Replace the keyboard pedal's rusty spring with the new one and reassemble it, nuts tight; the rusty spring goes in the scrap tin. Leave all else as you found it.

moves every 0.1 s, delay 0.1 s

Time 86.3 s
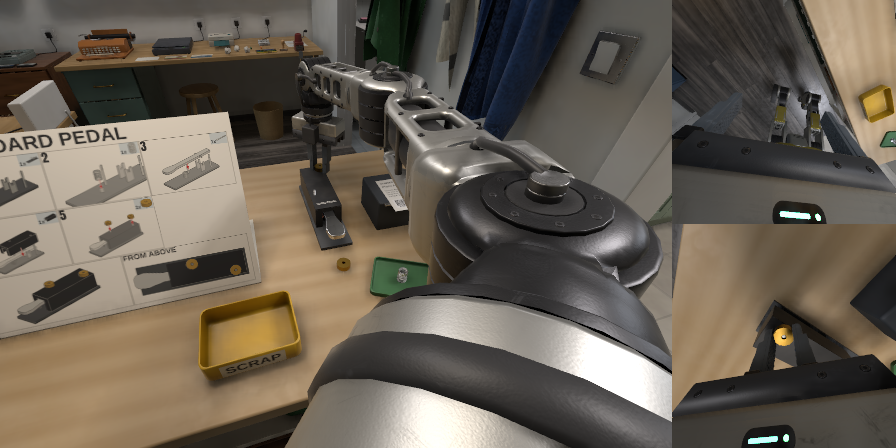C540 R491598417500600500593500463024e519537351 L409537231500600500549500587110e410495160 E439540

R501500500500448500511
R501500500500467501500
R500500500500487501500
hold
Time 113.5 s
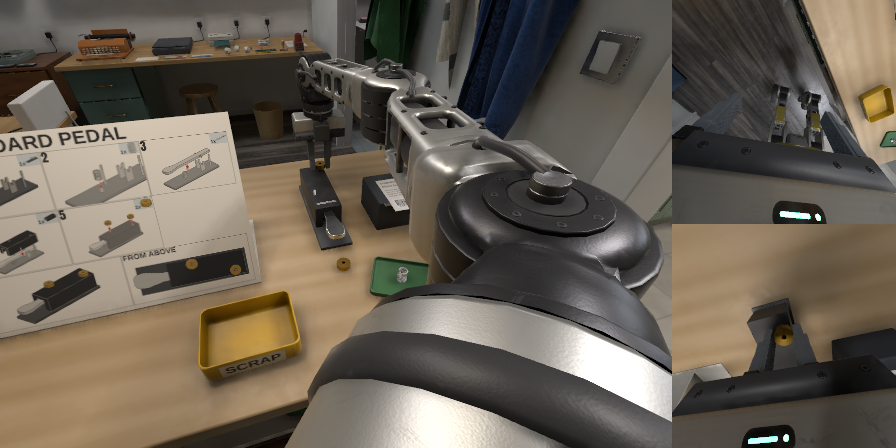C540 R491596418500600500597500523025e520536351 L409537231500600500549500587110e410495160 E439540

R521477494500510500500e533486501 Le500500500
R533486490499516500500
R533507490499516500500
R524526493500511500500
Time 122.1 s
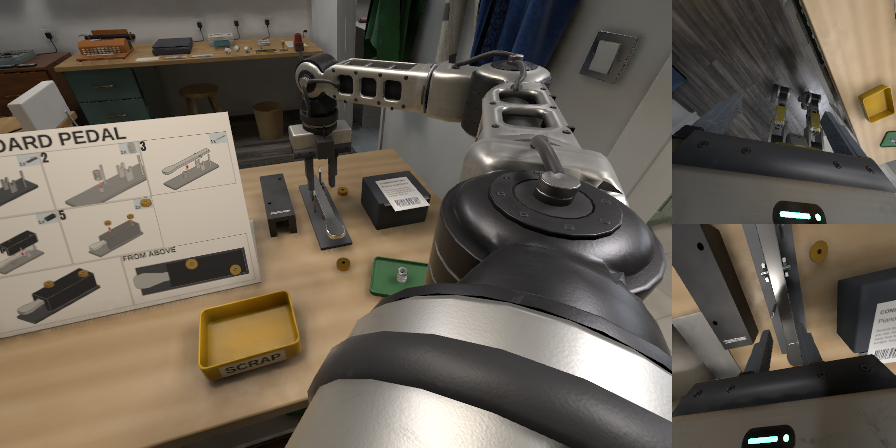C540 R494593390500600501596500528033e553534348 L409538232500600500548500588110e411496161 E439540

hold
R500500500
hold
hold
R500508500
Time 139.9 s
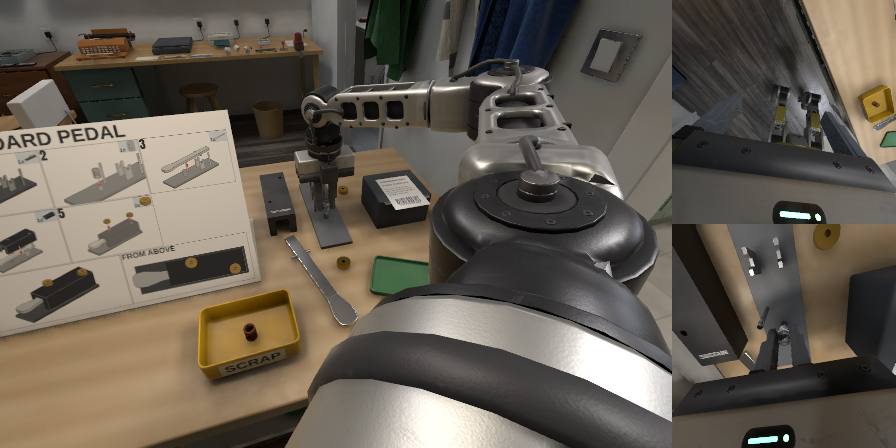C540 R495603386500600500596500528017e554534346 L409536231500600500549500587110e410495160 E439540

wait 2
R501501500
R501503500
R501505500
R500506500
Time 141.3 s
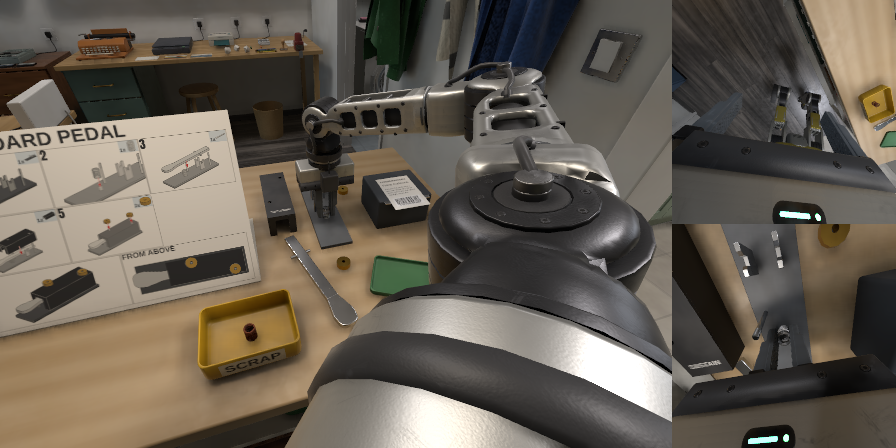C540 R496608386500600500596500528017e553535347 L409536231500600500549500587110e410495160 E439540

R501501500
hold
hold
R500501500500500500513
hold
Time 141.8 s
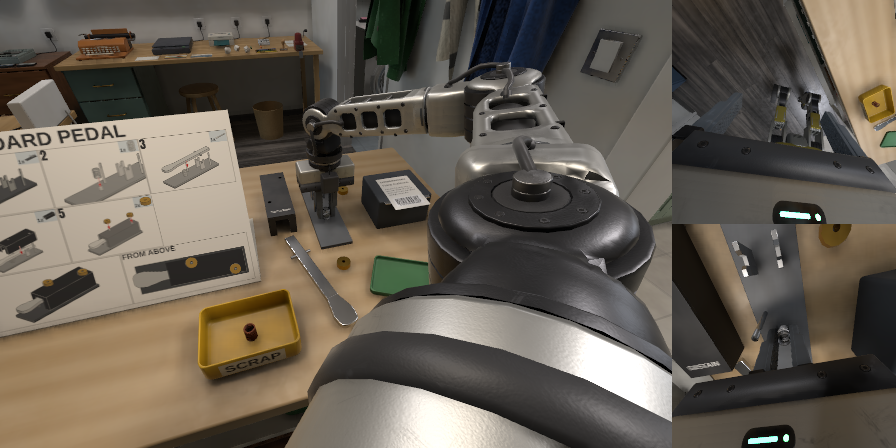C540 R496608386500600500596500528017e553535347 L409536231500600500549500587110e410495160 E439540

hold
R500500500
R500494500
R500482500
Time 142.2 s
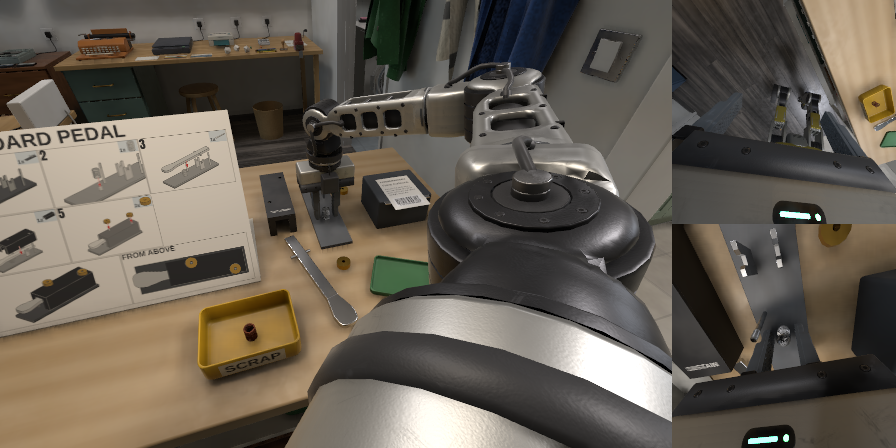C540 R496609386500600500596500528030e553535347 L409536231500600500549500587110e410495160 E439540

R499477491500499500500
R499480476500496500500
R499488462500494500500
R498496453500492500500
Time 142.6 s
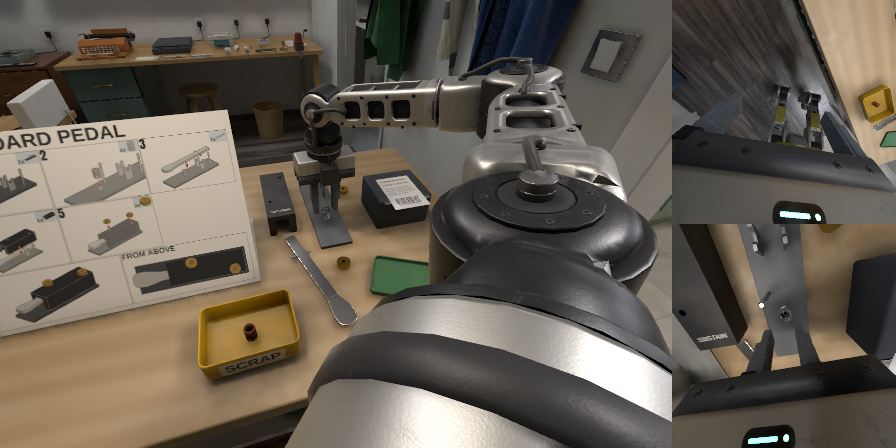C540 R495600379500600500595500532030e557533345 L409536231500600500549500587110e410495160 E439540

R497501448499491500504
R497503447499491500500
R498503449499492500500
R498503452499492500500
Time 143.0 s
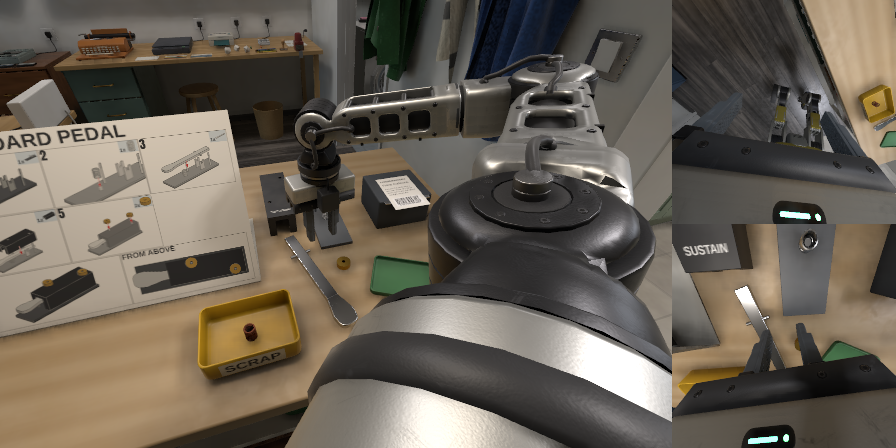C540 R494601355500600500589500545034e564532341 L409536231500600500549500587110e410495160 E439540

R498502460500493500500
R499502471500496500500
R499501484499498500500
R499501493
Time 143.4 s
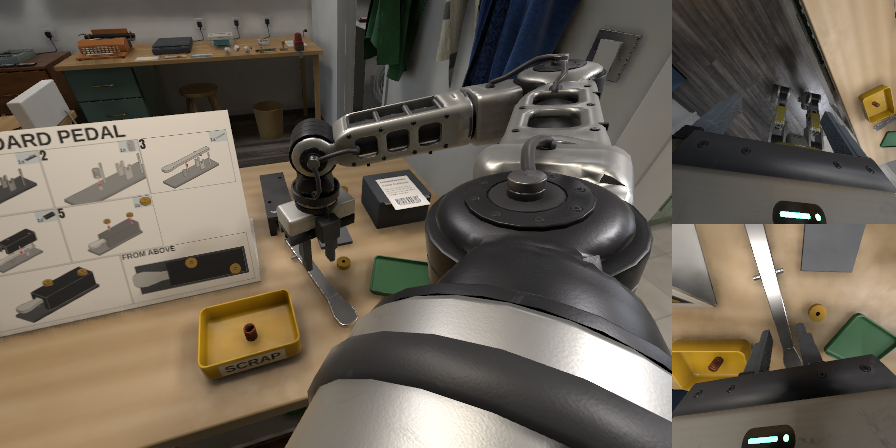C540 R494601342500600501586500551034e564532341 L409536231500600500549500587110e410495160 E439540

hold
R500500500
hold
hold
R500507499500499500500
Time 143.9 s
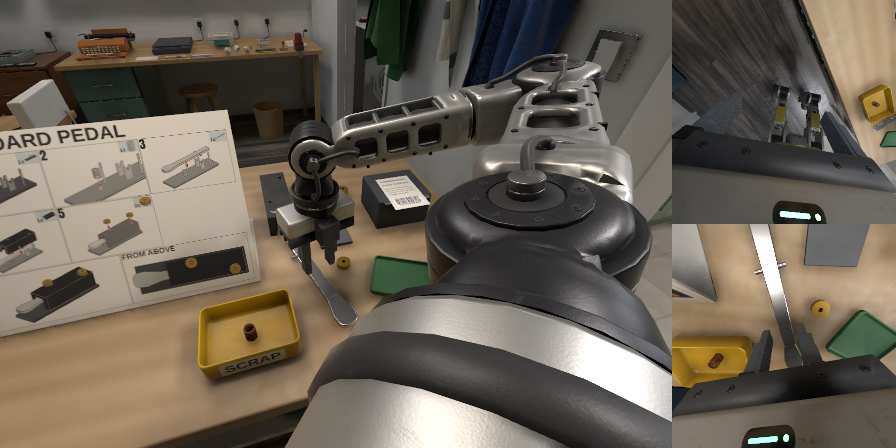C540 R493601342500600500586500551034e564532341 L409536231500600500549500587110e410495160 E439540

R501515498
R501519498500499500500
R500519499
R500516500
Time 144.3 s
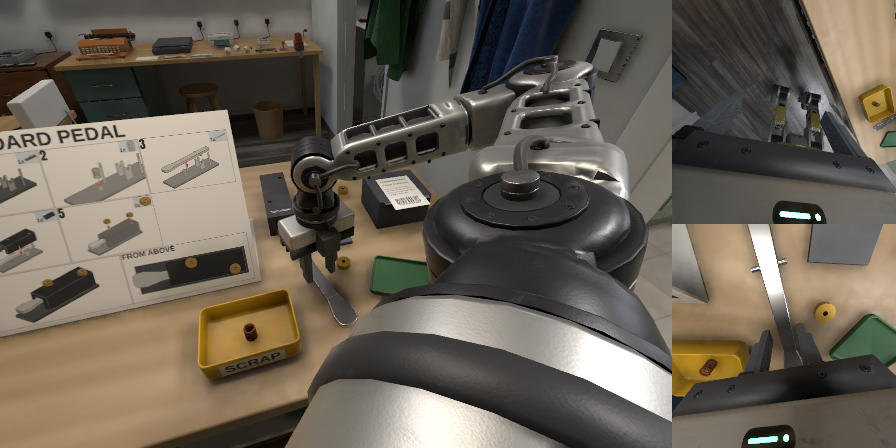C540 R494607341500600500585500552034e563532342 L409536231500600500549500587110e410495160 E439540

R500512500
R500506500
hold
R500500500
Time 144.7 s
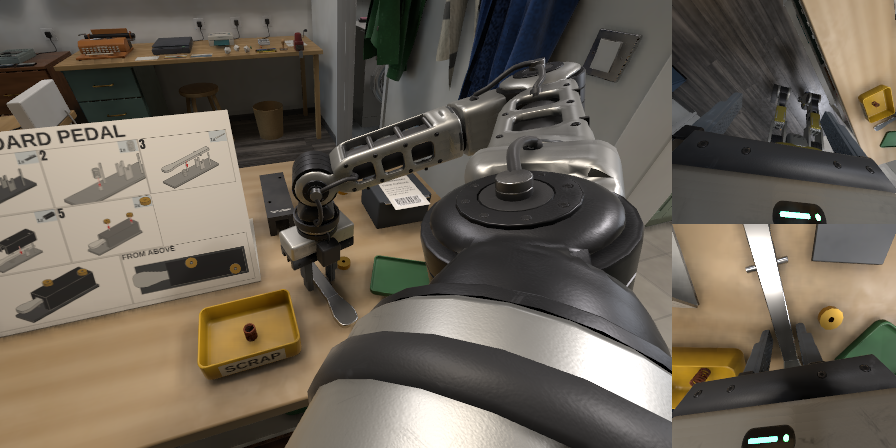C540 R494612341500600500585500552034e562533342 L409536231500600500549500587110e410495160 E439540

R500500500500500500477
hold
hold
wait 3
R500489500
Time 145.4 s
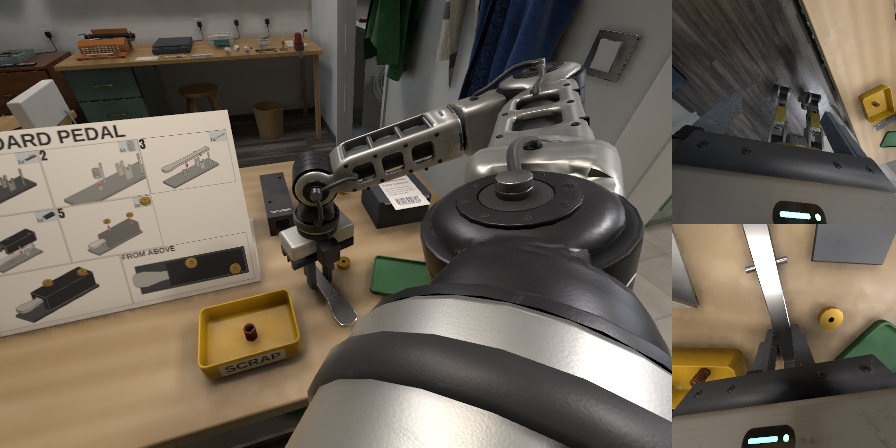C540 R494612341500600500585500552021e562533342 L409536231500600500549500587110e410495160 E439540

R500476500
R500464503
R500459509500501500500
R501465523500504500500
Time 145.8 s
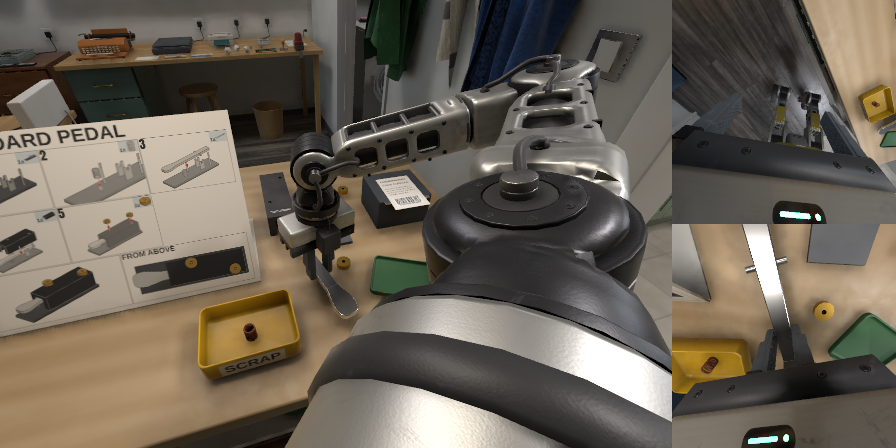C540 R494603341500600500585500552021e564531341 L409536231500600500549500587110e410495160 E439540

R501476538500506500500
R501488547500508500500
R501496551500509500500
R501500552501509499500
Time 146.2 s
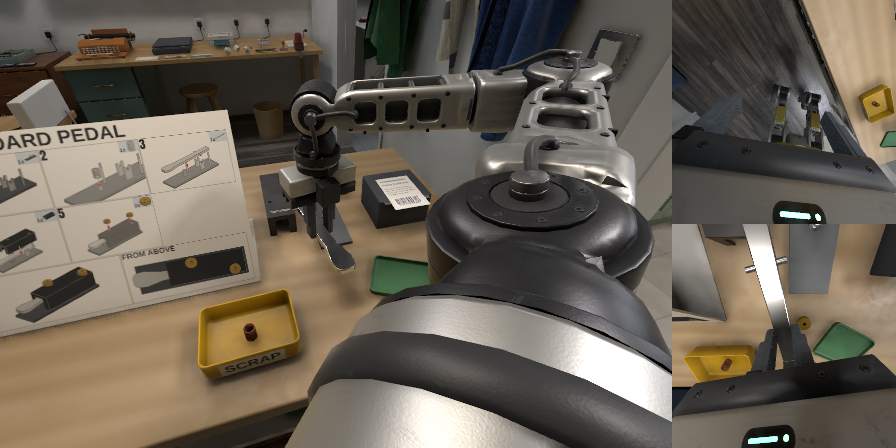C540 R494592356500600499589501545021e564531341 L409536231500600500549500587110e410495160 E439540

R501500552501508500500
R502500549501508500500
R502500545501508500500
R501500534501506500500
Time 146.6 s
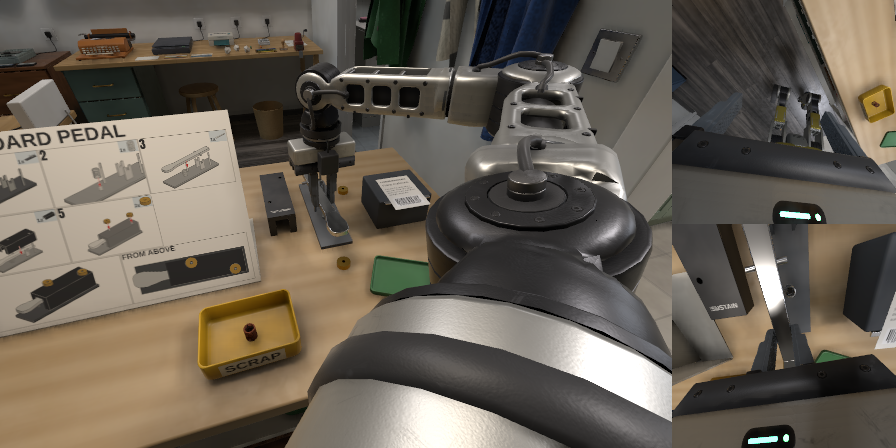C540 R495592377500600499594500534021e559532344 L409536231500600500549500587110e410495160 E439540

R500500523501504500500
R500500511
R500500504
hold
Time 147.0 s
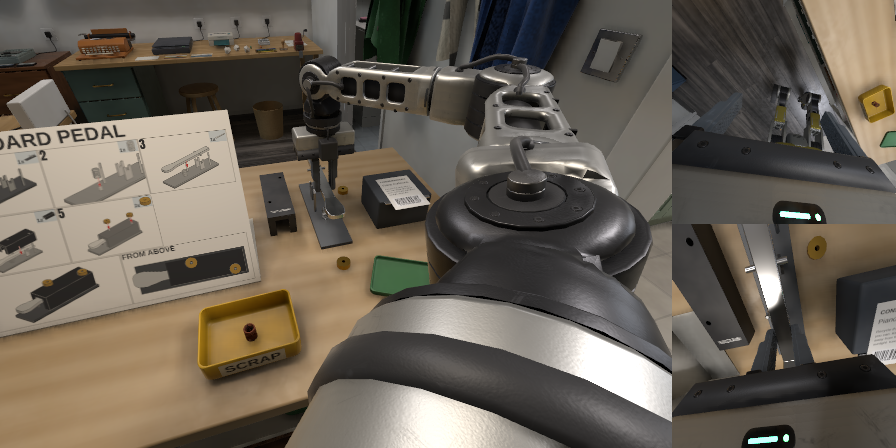C540 R495592388500600500596500527021e554534346 L409536231500600500549500587110e410495160 E439540

hold
hold
R500508499
R500516499
R500517500
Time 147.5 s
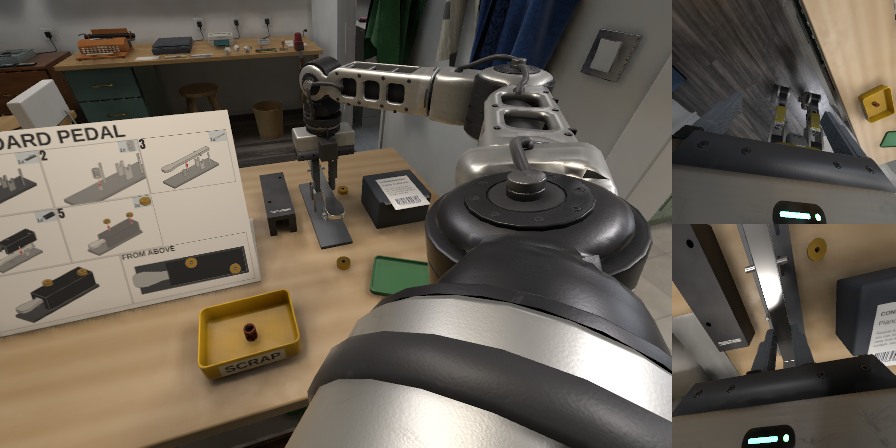C540 R495593388500600500596500527021e554534346 L409536231500600500549500587110e410495160 E439540

R500513500
R500507500
hold
hold
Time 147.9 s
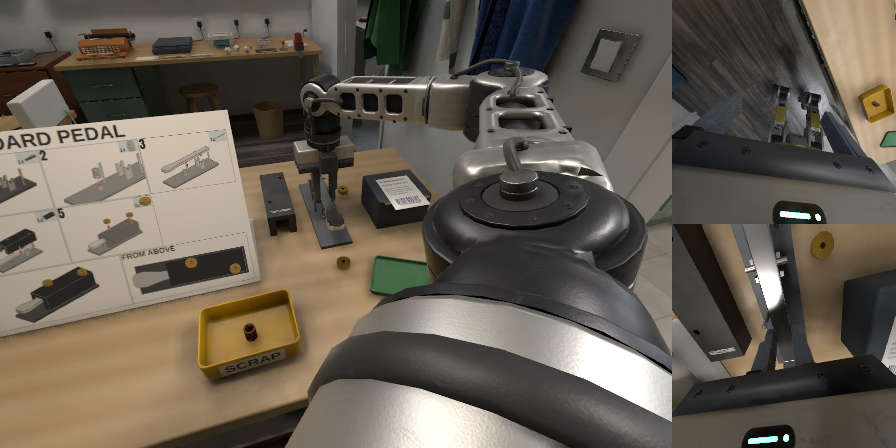C540 R495599388500600500596500528021e553535346 L409536231500600500549500587110e410495160 E439540

hold
R500500500
R499503500
R499505500
R500505500
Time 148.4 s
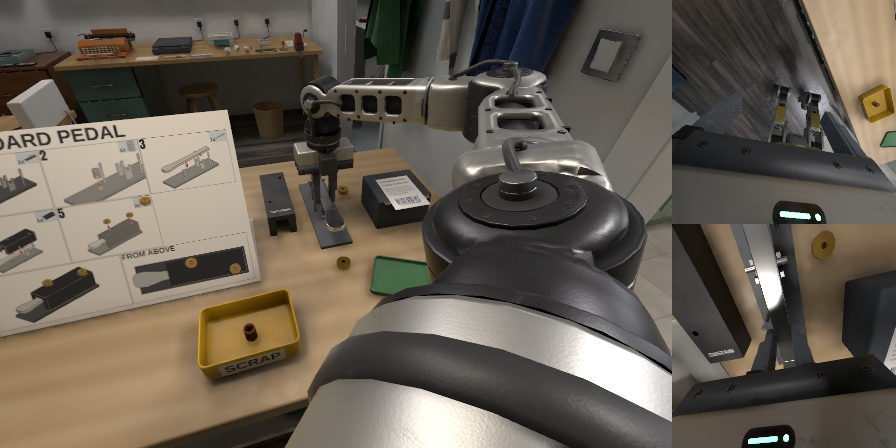C540 R495600388500600500596500528021e553535346 L409536231500600500549500587110e410495160 E439540

R500504500
R501506500
R500507500
R500508500
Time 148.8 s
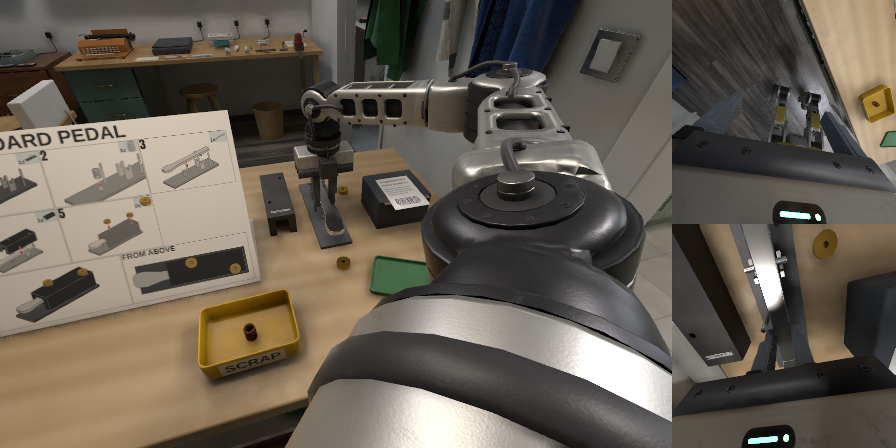C540 R494603390499600501596500528021e553536348 L409537232500600500548500588110e411495161 E439540

R500506500
R500499500500500500500
R500498500499500500500
hold
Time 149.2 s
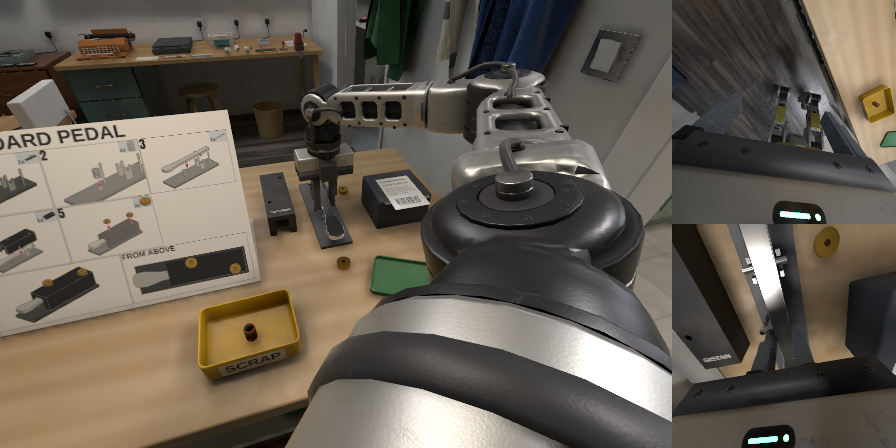C540 R495603388500600501596500527021e553535346 L409536231500600500549500587110e410495160 E439540

hold
R500499500
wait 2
R501498499499500499500
R501498498498500499500
R500499498497500499500
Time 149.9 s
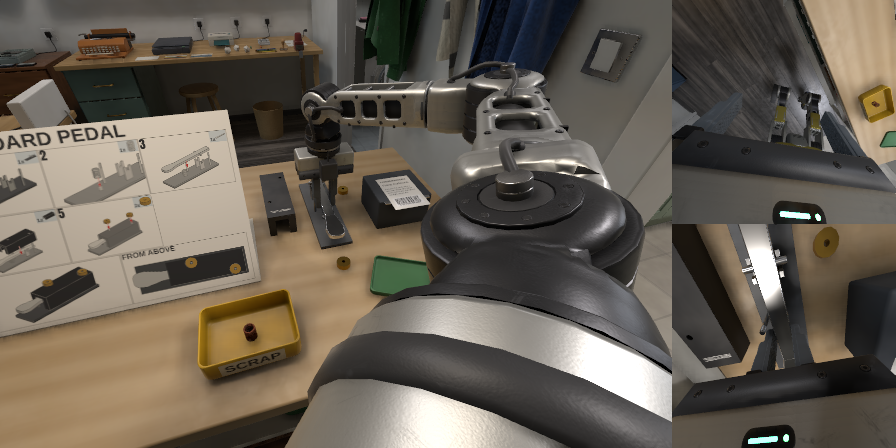C540 R495602388500600500596500527021e553535347 L409536231500600500549500587110e410495160 E439540

R500501499496500499500
R500502500496500499500
R500502500497500499500
R500503500
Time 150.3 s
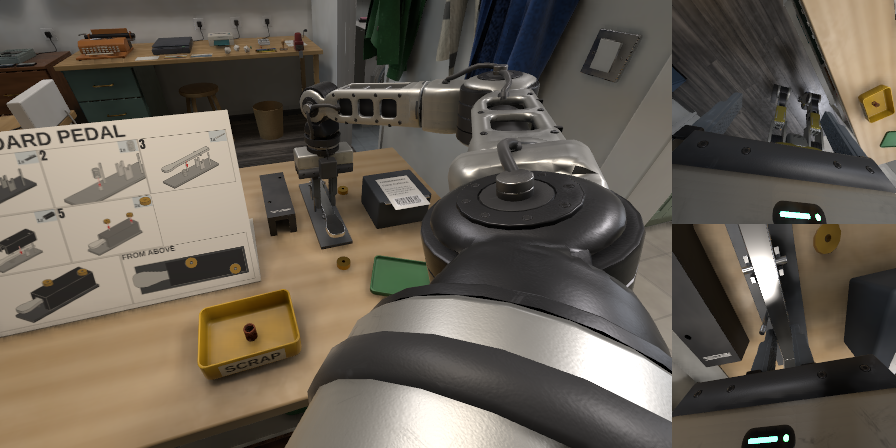C540 R495603388501600495596500527021e551536347 L409536231500600500549500587110e410495160 E439540

hold
R501501500
hold
hold
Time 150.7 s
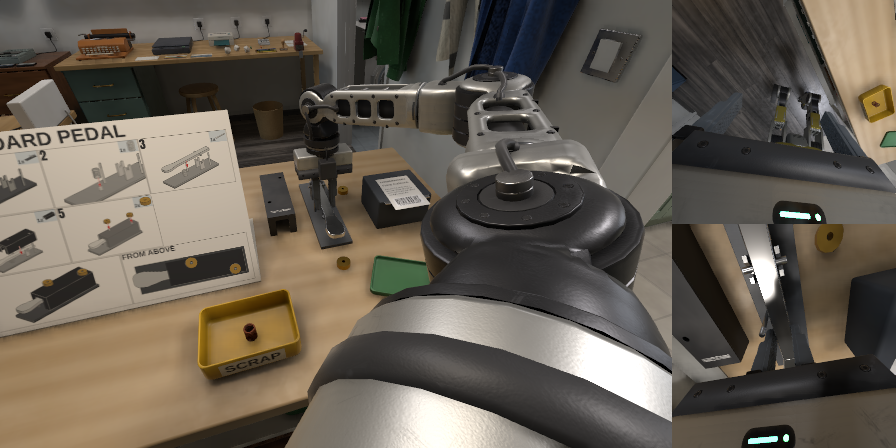C540 R495603388502600493596500527021e550536348 L409536231500600500549500587110e410495160 E439540

R500501500500500500512
hold
hold
hold
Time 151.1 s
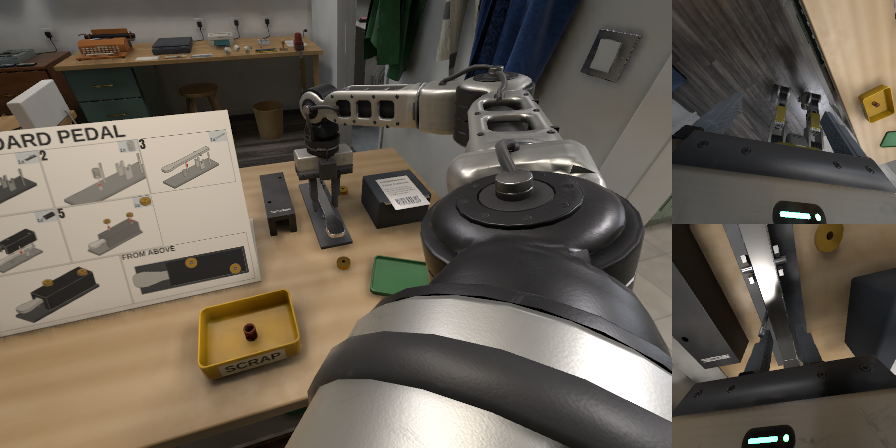C540 R495604388502600493596500527033e550536347 L409536231500600500549500587110e410495160 E439540

R500498500
R500489501
R497478501
R486472504501500500500
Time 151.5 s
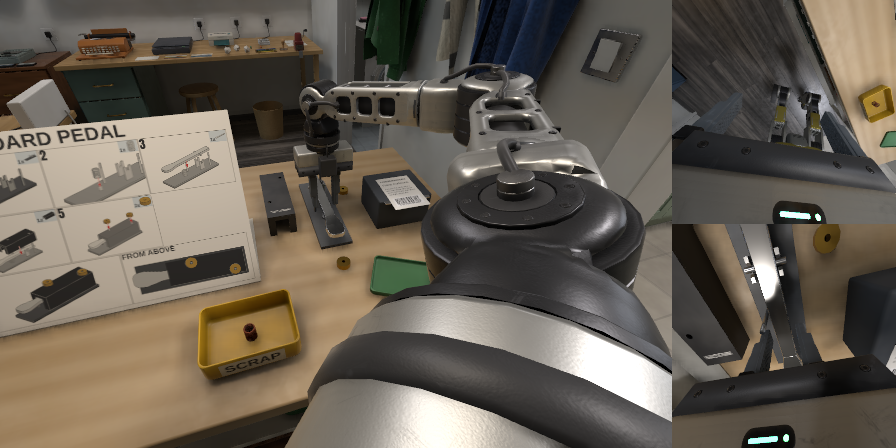C540 R495600388502600493596500527033e550536347 L409536231500600500549500587110e410495160 E439540

R473472507502500500500
R462483510503500500500
R455494512503500501540
R454500513503499501540
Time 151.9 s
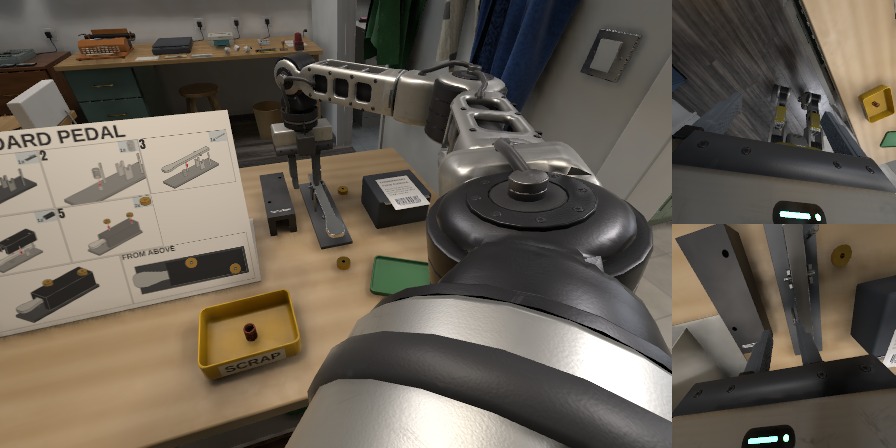C540 R483591391501600496596500527033e542536350 L409536231500600500549500587110e410495160 E439540

R458502512503499501540
R472507508502500501540
R486512504502500501540
R496510502501500500540
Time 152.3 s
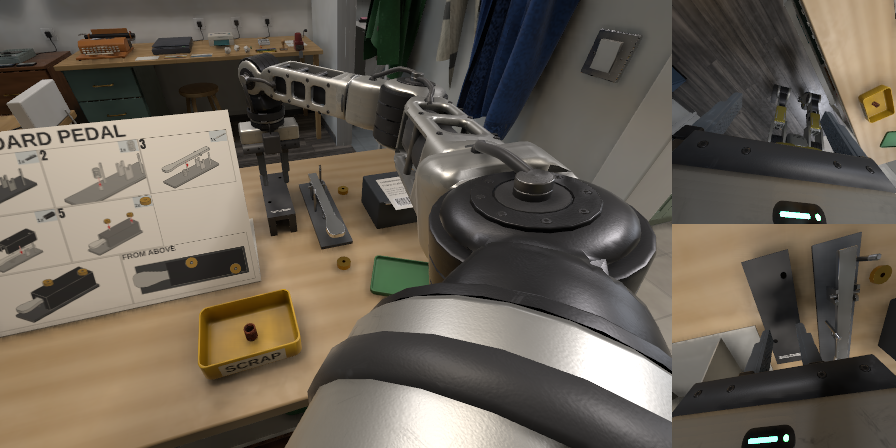C540 R468593395500600499596500528033e525539352 L409536231500600500549500587110e410495160 E439540

R499504501500500500531
hold
R500500500
hold
hold
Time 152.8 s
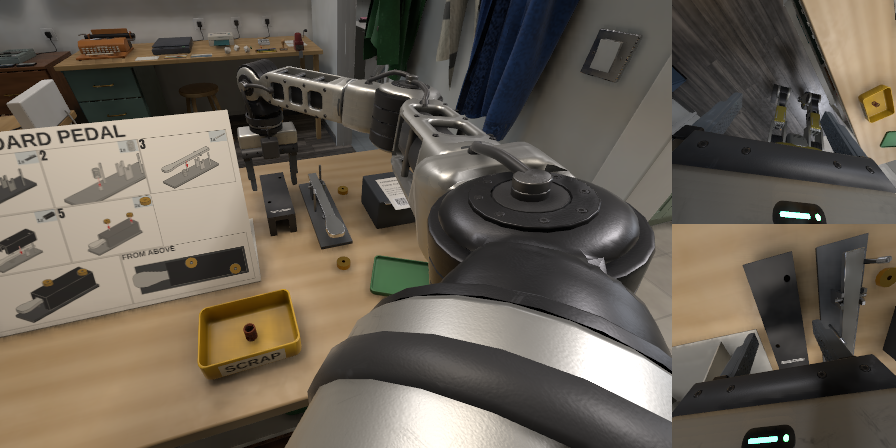C540 R467595396500600500596500528076e524540351 L409536231500600500549500587110e410495160 E439540

R500508500
R500516500
R500520500
R499520500
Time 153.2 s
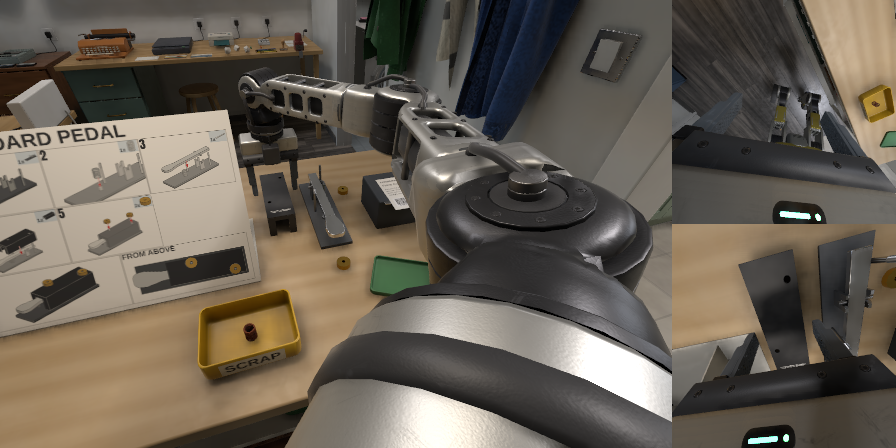C540 R467599396500600500596500528076e524541351 L409536231500600500549500587110e410495160 E439540

R500517500
R500513500
R500507500
hold
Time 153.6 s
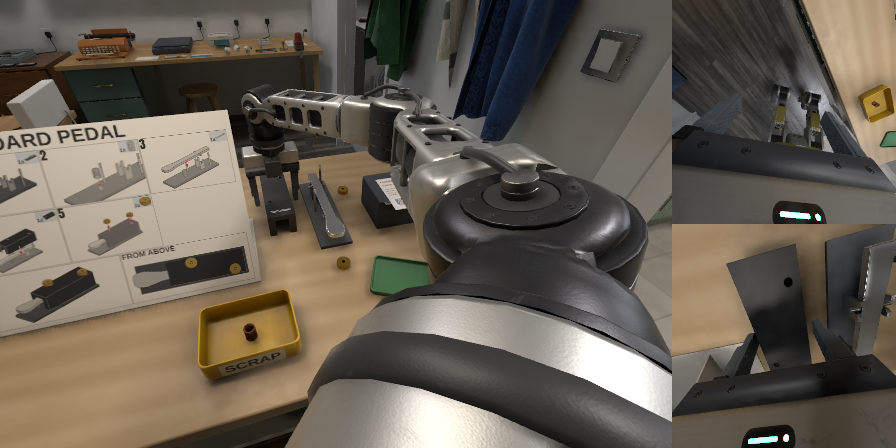C540 R467606396500600500596500528076e523543351 L409536231500600500549500587110e410495160 E439540

hold
R500500500501501500471
hold
R501500500500500500500
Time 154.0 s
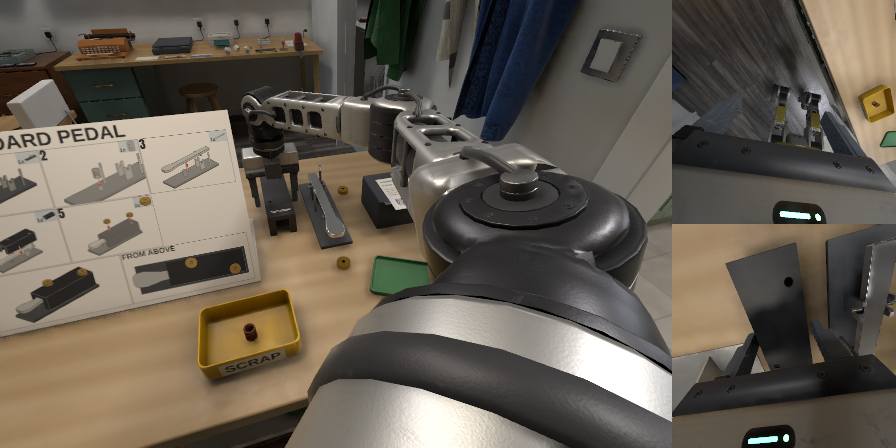C540 R467606396500600500596500527059e523543351 L409536231500600500549500587110e410495160 E439540

hold
hold
hold
R500488500
R500475500
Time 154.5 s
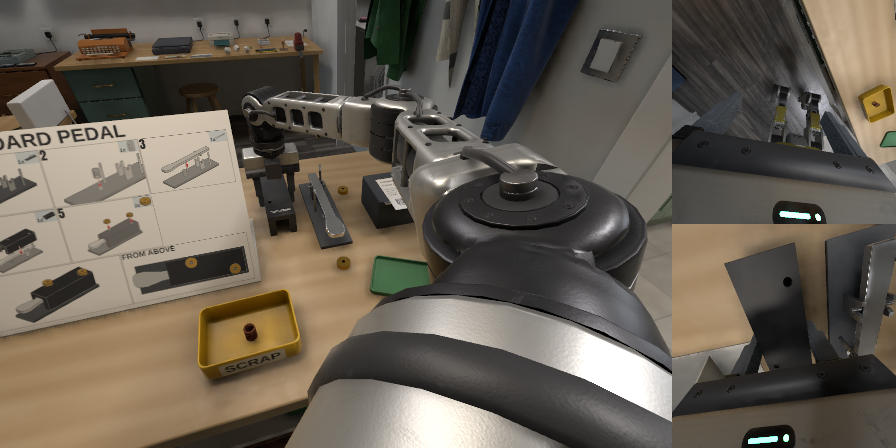C540 R467606396500600500596500527057e524543351 L409536231500600500549500587110e410495160 E439540

R502464501
R508460502
R522465505
R536476508
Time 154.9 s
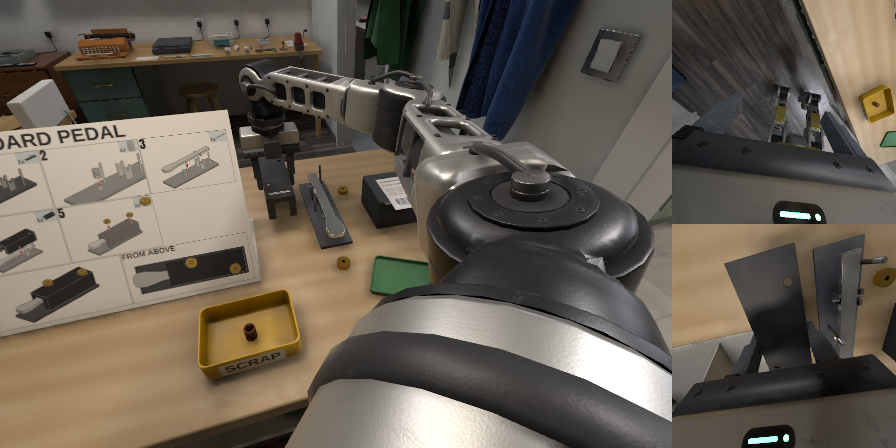C540 R469593396500600500596500527057e526539351 L409536231500600500549500587110e410495160 E439540

R543488510
R542496510
R533500508
R522500505
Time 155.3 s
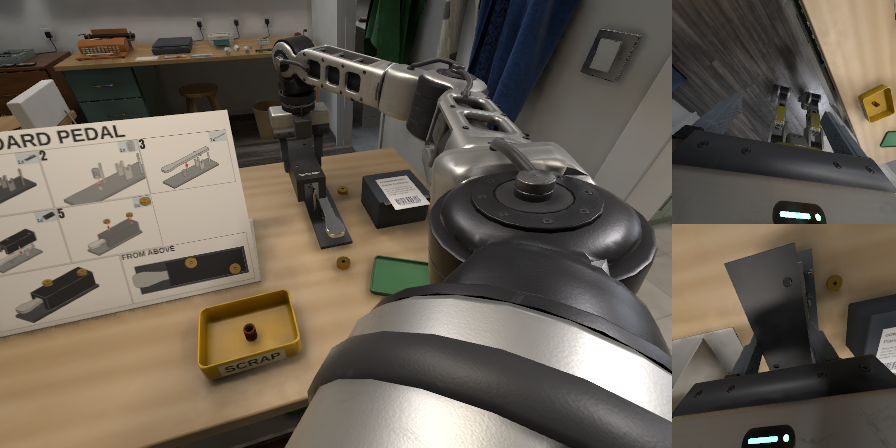C540 R485586400500600500596500527057e538536351 L409536231500600500549500587110e410495160 E439540

R511500502
R504500501
hold
hold
